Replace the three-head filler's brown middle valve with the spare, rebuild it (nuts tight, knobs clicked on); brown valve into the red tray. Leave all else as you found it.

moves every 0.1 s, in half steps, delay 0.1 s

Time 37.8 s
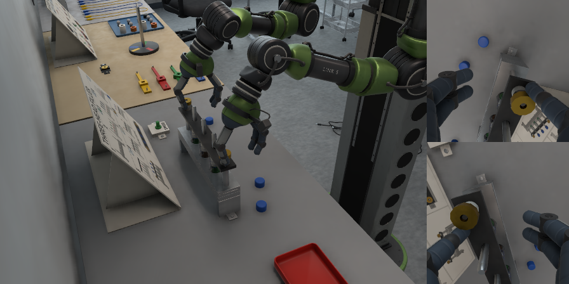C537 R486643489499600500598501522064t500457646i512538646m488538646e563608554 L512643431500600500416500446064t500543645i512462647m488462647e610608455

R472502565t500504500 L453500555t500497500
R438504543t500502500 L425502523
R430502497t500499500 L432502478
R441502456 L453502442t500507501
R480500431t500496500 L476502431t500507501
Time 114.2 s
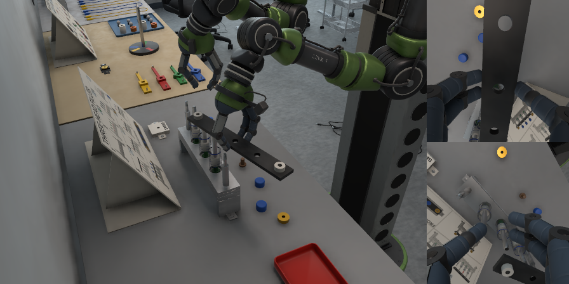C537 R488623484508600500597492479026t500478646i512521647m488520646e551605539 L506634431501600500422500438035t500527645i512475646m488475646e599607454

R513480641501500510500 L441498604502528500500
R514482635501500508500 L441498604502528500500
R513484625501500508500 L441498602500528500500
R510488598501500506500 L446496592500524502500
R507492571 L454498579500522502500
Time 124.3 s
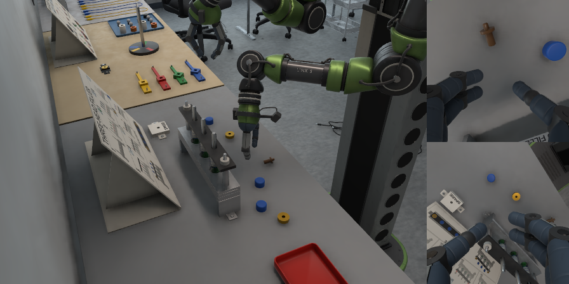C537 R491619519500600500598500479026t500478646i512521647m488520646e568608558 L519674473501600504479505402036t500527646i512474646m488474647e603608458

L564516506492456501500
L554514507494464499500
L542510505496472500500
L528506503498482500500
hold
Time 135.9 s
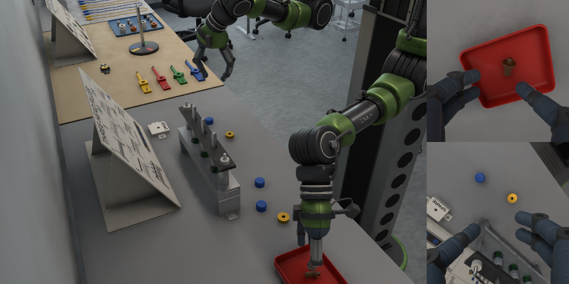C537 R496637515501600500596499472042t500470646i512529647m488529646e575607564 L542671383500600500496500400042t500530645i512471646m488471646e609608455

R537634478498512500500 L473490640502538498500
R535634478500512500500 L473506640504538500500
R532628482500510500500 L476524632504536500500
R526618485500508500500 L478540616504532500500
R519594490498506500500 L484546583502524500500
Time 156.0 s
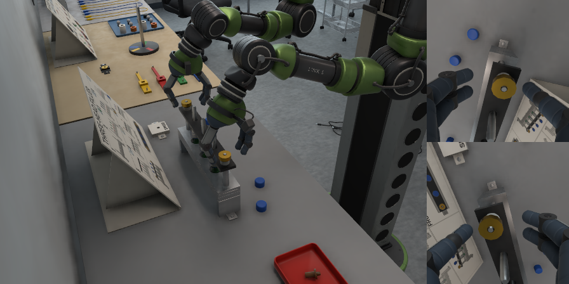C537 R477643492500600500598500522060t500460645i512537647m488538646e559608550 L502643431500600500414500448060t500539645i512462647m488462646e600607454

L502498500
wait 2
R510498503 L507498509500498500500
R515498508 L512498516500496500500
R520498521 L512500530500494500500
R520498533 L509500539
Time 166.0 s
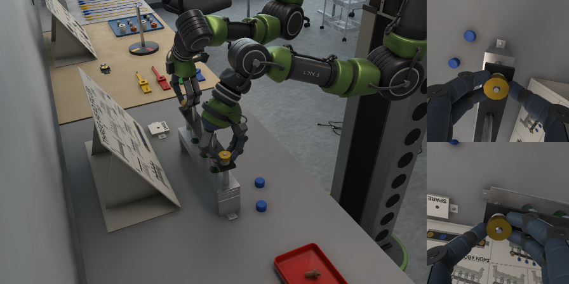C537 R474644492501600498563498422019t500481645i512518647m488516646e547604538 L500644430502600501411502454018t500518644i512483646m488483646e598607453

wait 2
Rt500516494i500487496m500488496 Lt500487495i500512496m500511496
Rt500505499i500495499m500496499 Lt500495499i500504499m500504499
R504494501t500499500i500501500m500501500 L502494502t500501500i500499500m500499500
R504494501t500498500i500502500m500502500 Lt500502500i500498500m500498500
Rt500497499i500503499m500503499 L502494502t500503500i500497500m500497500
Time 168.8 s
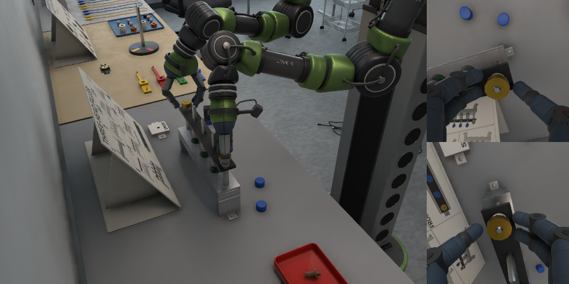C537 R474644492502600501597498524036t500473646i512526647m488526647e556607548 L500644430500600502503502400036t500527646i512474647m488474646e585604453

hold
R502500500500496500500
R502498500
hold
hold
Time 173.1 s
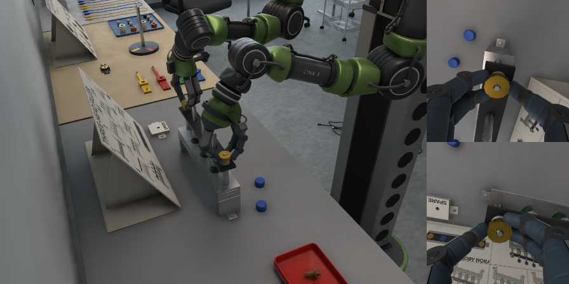C537 R475644493502600498564498423018t500481645i512515646m488519647e547604538 L500644430502600501411502454018t500519644i512481647m488485645e598607453

Li500521492m500510496
hold
Rt500516494i500492497m500486495 Lt500486495i500516494m500508497
Rt500506498i500497499m500495499 L502496498t500495498i500506498m500503499
R501494496t500499500i500501500m500501500 Lt500501500i500499500m500499500
Rt500498500i500502500m500502500 L502494498t500502500i500498500m500498500
R499492496t500497500i500504500m500503500 Lt500503500i500497500m500497500
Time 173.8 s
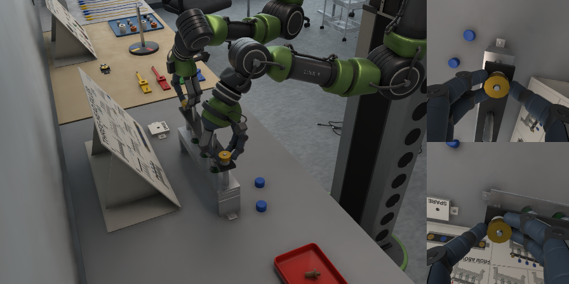C537 R475644493502600498563498423022t500479645i512516646m488520647e547604538 L500644430501600501411502455022t500520645i512479647m488484646e598607453

Rt500497500i500504500m500504500 Lt500504500i500497500m500496500
Rt500493500i500510500m500507500 Lt500507500i500493499m500490500
Rt500493500 Lm500489500
Rt500496500 Li500496499m500492500
Lt500502501i500499500m500498500
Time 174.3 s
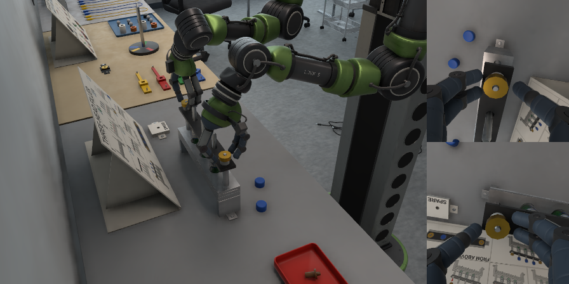C537 R474643492501600498563498422039t500471645i512526646m488527647e547604538 L500644430501600501411502455038t500527645i512472647m488473646e598607453

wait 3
R502500500
R502500502
hold
R502500502
hold
hold
R502480500 L502478500
R502462502 L504460501
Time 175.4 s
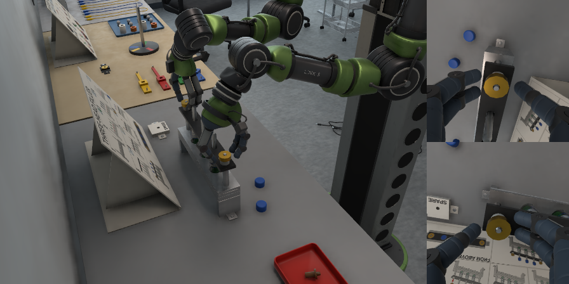C537 R475643493501600498563498422040t500471645i512528646m488528647e547604538 L500644430501600501411502455040t500529646i512472647m488472646e598607453

R505446511500498500500 L510446501500492500500
R509448523500492500500 L522446501500482500500
R518472549500484500500 L536460501500470500500
R527502572500474500500 L548478500500458500500
R535536589500468500500 L557502499500452500500
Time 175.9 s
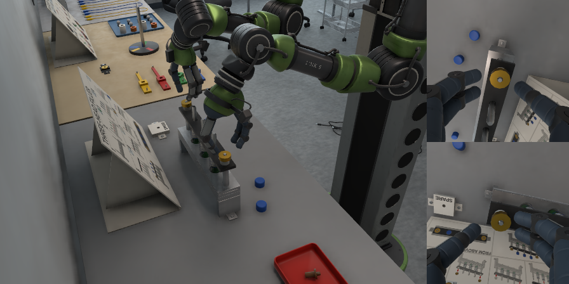C537 R475636495501600498565498424040t500471645i512528646m488528647e547604539 L502636430501600501414502449040t500529646i512472647m488472646e597607453

R536558595500464500500 L559520499500448500500
R536574595500466500500 L561540500500446498500
R534584593500466502500 L559558498500446498500
R533590589500468502500 L559580498500448498500
R531594585500468502500 L557602497498450500500
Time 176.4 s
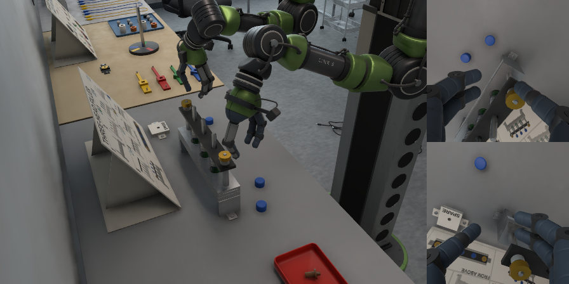C537 R481646512502600498580497440040t500471645i512528646m488528647e562608553 L513640430501600502435502424040t500529646i512472647m488472646e605608454

R530596580500470500500 L549620498498458500500
R528598576500472502500 L540628499498464500500
R526598566500476502500 L528630500500476500500
R521592555500480502500 L520622501500484500500
R515576536 L514600500
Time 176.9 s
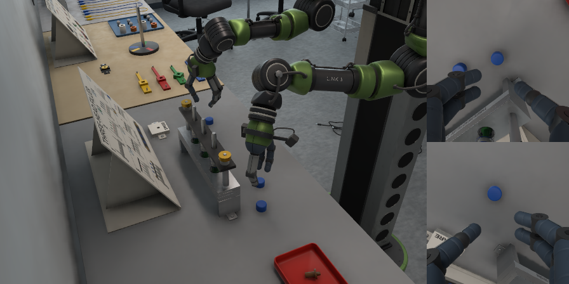C537 R486664527502600499590497456040t500471645i512528646m488528647e576607562 L521661429501600502458502409040t500529646i512472647m488472646e613608456

R509554521 L508572501
R507532509 L504542501
R505516505500498500500
hold
hold
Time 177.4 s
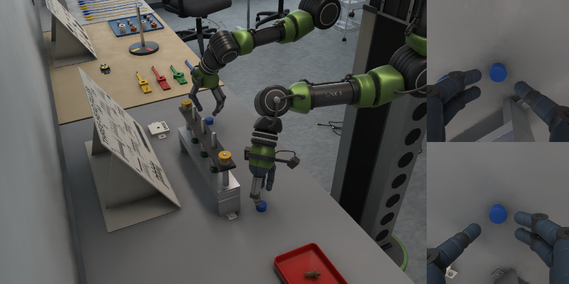C537 R488675531502600499592498462040t500471645i512528646m488528647e580607563 L522675429501600502462502408040t500529646i512472647m488472646e614608456

hold
L502500500
hold
hold
hold
L500500500
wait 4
R500522500502500502500 L502522498
R498544500 L504542499498498500500
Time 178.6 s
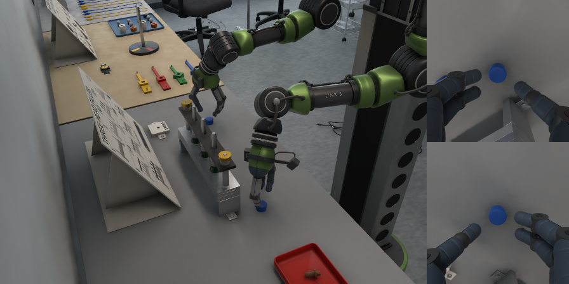C537 R488675532502600499592497462040t500471645i512528646m488528647e580607563 L522676429501600502462502408040t500529646i512472647m488472646e613608456

R498556500 L504556499
R500552500 L504552501
R502536502 L502536502500500502500
hold
hold
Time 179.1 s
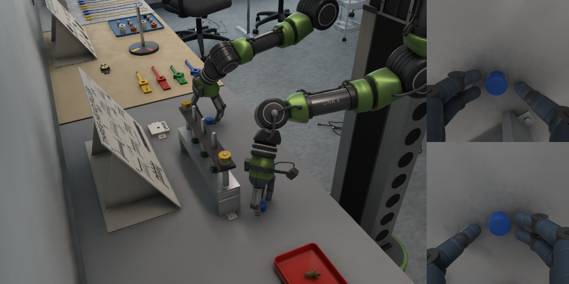C537 R488684532502600500592498462040t500471645i512528646m488528647e579607562 L522684429501600501462502407040t500529646i512472647m488472646e612608455

hold
R502500500
hold
hold
hold
hold
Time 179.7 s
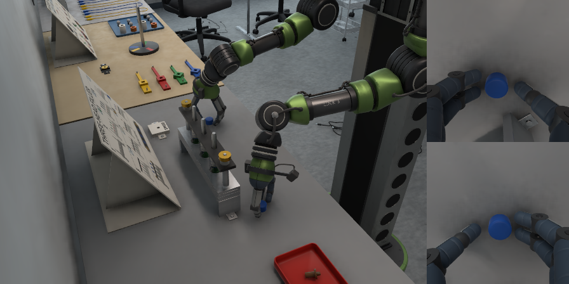C537 R488685532501600499592498462040t500471645i512528646m488528647e578607562 L522685429500600501462501407040t500529646i512472647m488472646e612608455

R502498498
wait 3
Rt500504500i500497500m500495499 Lt500495500i500504500m500503501
Rt500505500i500496500m500494499 Li500505500m500504501
R500500500t500505500i500496500 L500500500t500494500i500505500m500505500
Rt500505500i500496500m500496500 Lt500494500i500505500m500506500
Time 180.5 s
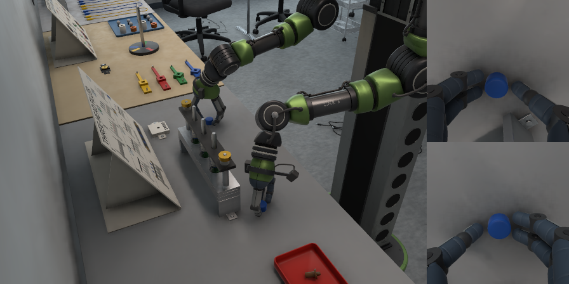C537 R488685531501600499592498462032t500475645i512525646m488523646e578607562 L522685429500600501462501407031t500524646i512476647m488475647e612608455

Rt500505500i500496500m500496500 Lt500494500i500505500m500506500
Rt500505500i500496500m500496500 L502500500t500494500i500505500m500505500
Rt500505500i500496500m500496500 Lt500494500i500505500m500506500
Rt500505500i500496500m500496500 Lt500499500i500500499m500506500
Rt500499500i500501500m500499500 Lt500496498i500502499m500502499
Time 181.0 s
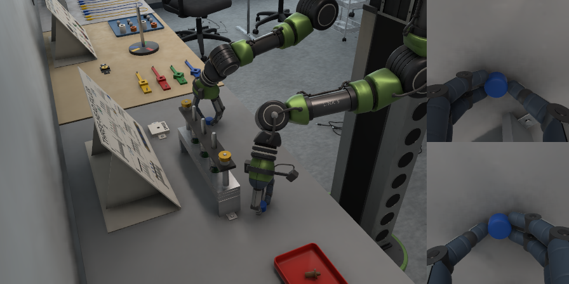C537 R488685531501600499592498462022t500481646i512520647m488519647e578607562 L522685429500600501462501407021t500519646i512480647m488481648e612608455

Rt500503498i500498499m500498499 Lt500494497i500504498m500503498
Rt500505498i500497499 Li500504499
Li500505499m500504498
Rt500504499m500497499 Lt500495499
hold
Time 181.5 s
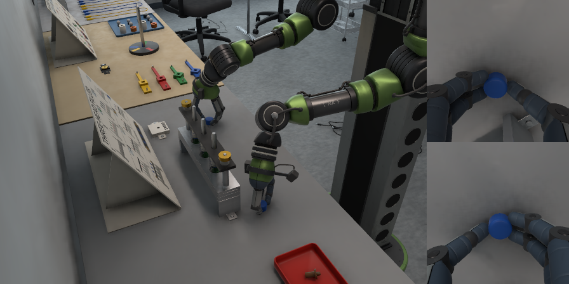C537 R488685531501600499592498462021t500482645i512521646m488519646e578607562 L522685429500600501462501407020t500518645i512481646m488481646e612608455

hold
R502490500 L502490500
R502480500 L502482500
R502476500 L502476500
R504478501 L502478500
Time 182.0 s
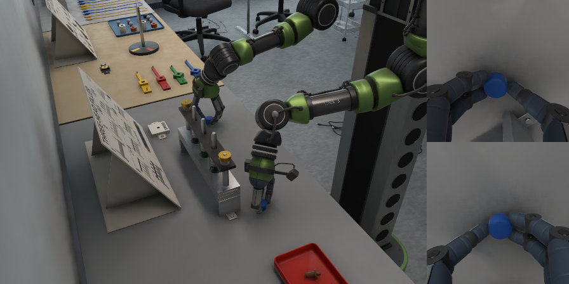C537 R488683531501600499592499462021t500482645i512521646m488519646e578607562 L522683429500600501462501407020t500518646i512481647m488481646e612608455

R502484500 L502484500
hold
L502496500
hold
hold
R502474498 L502478502
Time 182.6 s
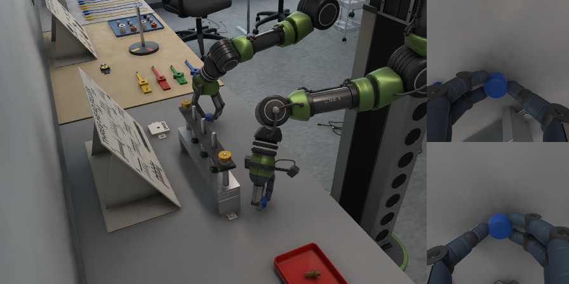C537 R488681531501600499592498462021t500482645i512521646m488519646e579607563 L522681429500600501462501407020t500518646i512481647m488481646e613608456

R501446494500498500500 L501454506500502500500
R499410478500492500500 L498422518500506500500
R497388461500486500500 L496400530500510500500
R494376441500480500500 L490386543500516500500
R492376424500476498500 L485382553500520498500
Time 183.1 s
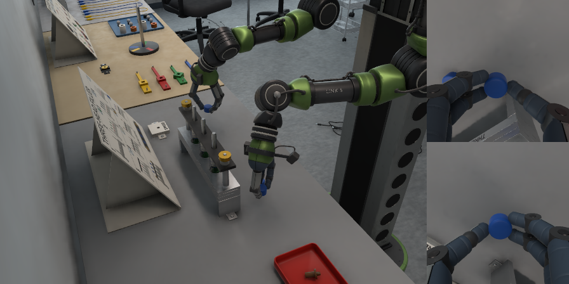C537 R487668528501600500594499466021t500482645i512521646m488519646e579607563 L522670431500600501459501409020t500518646i512481647m488481646e614608456

R489380410500472498500 L476382559500526498500
R487386399500468498500 L468384562502532498500
R488394394500466498500 L456386559502536498500
R486400387500464498500 L447388554502540498500
R487406381500462498500 L434392544500544498500
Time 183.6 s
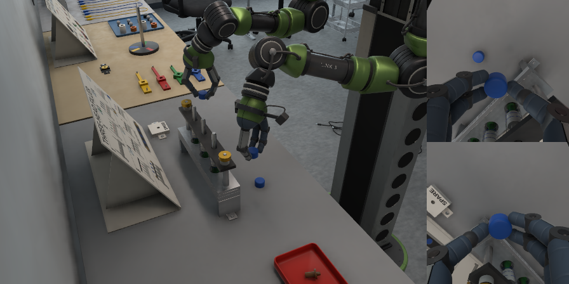C537 R485647511502600501599498484021t500482645i512521646m488519646e570608559 L516648442501600501443502418020t500518646i512481647m488481646e611608455

R486412377498460498500 L423398534500546500500
R486422371498458498500 L411412517502546500500
R484432373498458498500 L405428502502546500500
R487454383498462498500 L415456489502538498500
R490478404498470498500 L432484483500530500500
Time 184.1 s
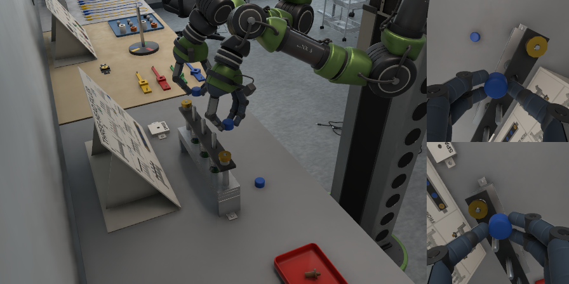C537 R482632487503600501599497510021t500482645i512521646m488519646e556607546 L501631447503600501422503438020t500518646i512481647m488481646e595607456

R494504437498480498500 L459508487
R498520466 L481520493
R502520486 L494518499
R502514496
hold
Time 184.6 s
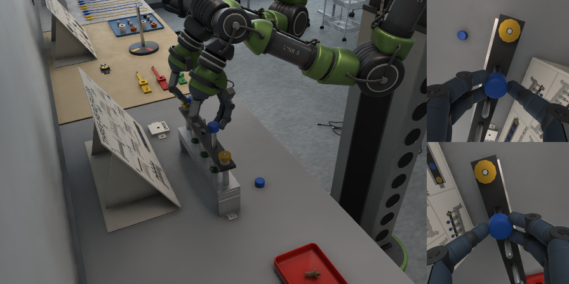C537 R480633477504600501598496521021t500482645i512521646m488519646e551605540 L494633445503600501416503446020t500518646i512481647m488481646e588605455

hold
hold
hold
R502504502 L504506501
R502510502 L504512501
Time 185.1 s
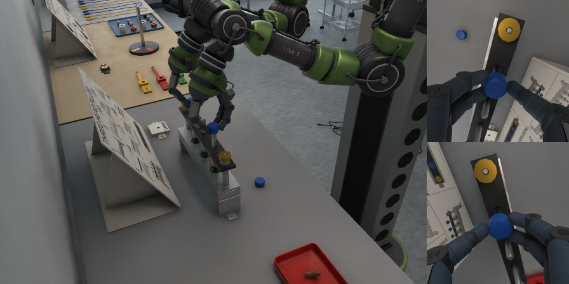C537 R480633477504600501598496521021t500482645i512521646m488519646e551605540 L493633445503600501416503446020t500518646i512481647m488481646e588605455

R502516502 L504516501
R502516500 L504516501
hold
L502506500
hold
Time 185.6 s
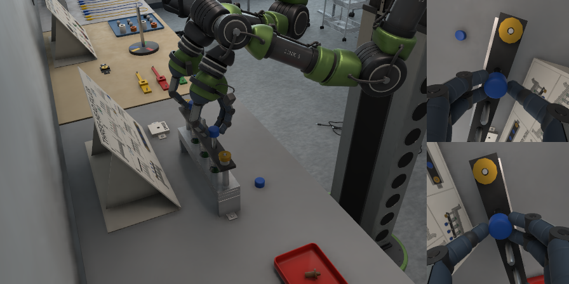C537 R480636477504600501598496521021t500482645i512521646m488519646e551606540 L494636445503600501416503446020t500518646i512481647m488481646e589606455

hold
hold
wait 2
Rt500511496i500489496m500489496 Lt500486494i500512496m500511497
R502498500502500500500t500524488i500478491m500479491 Lt500473486i500522491m500521492
Rt500536478i500469485m500470485 Lt500462476i500532484m500531486
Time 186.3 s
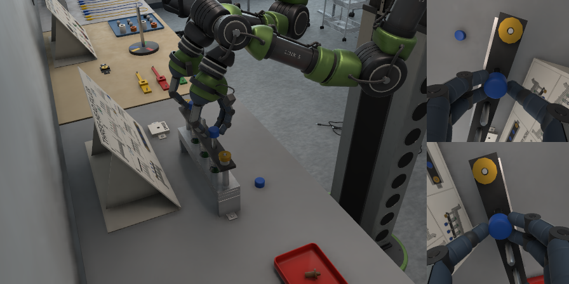C537 R480636477504600501598496521019t500482645i512519646m488517646e552606540 L494636445503600501416503446018t500517645i512481646m488482646e590606455

R502500500 L502500500m500531485
R502506502 L502506500t500466478i500532484
R502512502t500533480 L502512500
R502518502 L504518502t500467479m500532484
R502522500 L504522502
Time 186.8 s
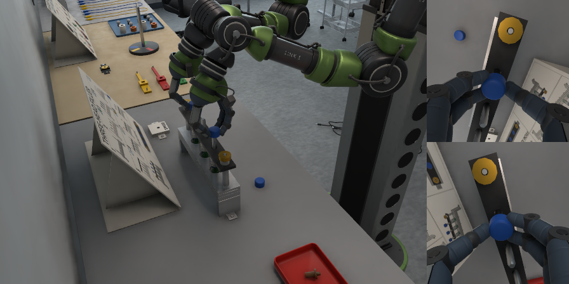C537 R480637477504600502598496521016t500485643i512519645m488517645e552606540 L494637444503600501416503446015t500514643i512482646m488482646e590606455

R502524500 L502522502
R502524500 L502524500
R502522502 L502522500498500498500
R502516502 L502516500
R500506502t500531482i500470486m500471486 L502506500t500466479i500531485m500531485
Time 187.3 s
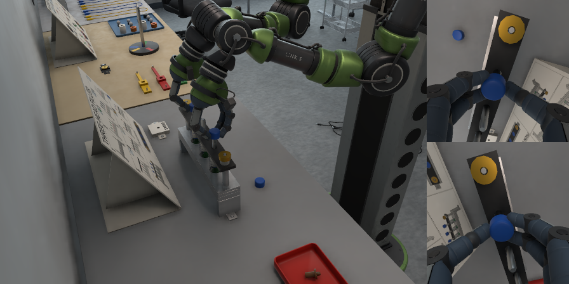C537 R480639477503600501598497521015t500485643i512519645m488516645e552605540 L494639445502600500416502446014t500514643i512482646m488483646e590606455

R500496502t500533480i500471487m500472487 L502498500
L504496499
R502496502
L504498501
hold
